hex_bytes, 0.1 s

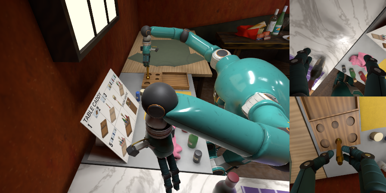R -2 563 1125, 0 100 -1, -27 -1 -96, 18, tips 0 -18 145, 12 17 146, -12 17 147. L 21 444 262, 0 100 1, -44 -1 90, 126, tips 0 75 145, 12 -74 147, -12 -74 147. Base. Camera 711, -2 61 79, 100 4 0

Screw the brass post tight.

8008067F58017FD551DC1800800800800800800800800800800800800800800800000800800800800800800800800800800800800
